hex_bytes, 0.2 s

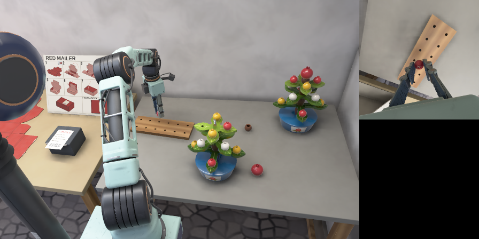R -175 796 1012, 0 100 1, 47 1 -88, 27. Base. Camera 890, -6 64 76, 99 10 0

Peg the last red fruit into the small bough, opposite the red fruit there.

83C9CA69B800800800DA9800800800
